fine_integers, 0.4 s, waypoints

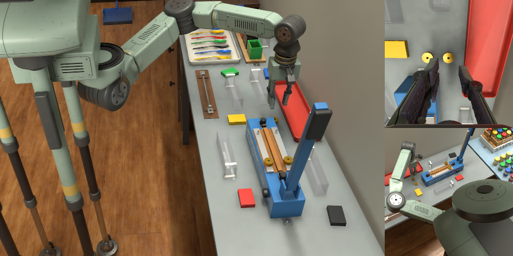R 752 33 93, 0 0 -100, 100 -1 0, 32. Base. Camera 354 -1019 921, 9 75 -66, 99 -11 1
75217,3323,9277,22268,22110,10,3194,0,0,0

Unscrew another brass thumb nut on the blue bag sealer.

74462,-1916,14016,27212,15698,101,3196,4,10,1
